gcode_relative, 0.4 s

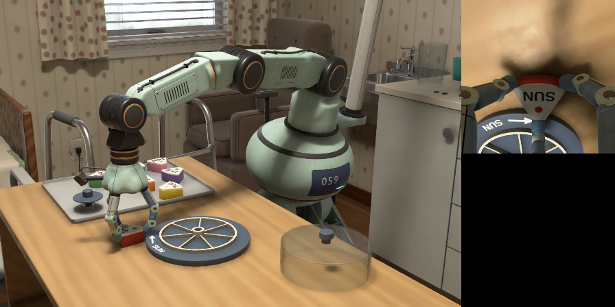R 169 -695 33, 1 -3 -100, -61 79 -3, 61, tips 0 -37 147, 33 18 147, -35 21 147. Base. Camera 1269 -1108 556, -81 50 -30, 52 85 0

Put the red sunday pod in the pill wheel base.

G91 G1 X1.0 Y0.6 Z25.0 A0.0 B0.0 C0.3 S45.5
M100 (thumb) 0.0 1.7 -1.0
M100 (index) -2.1 -0.6 -1.0
M100 (middle) 1.4 -0.1 -0.6
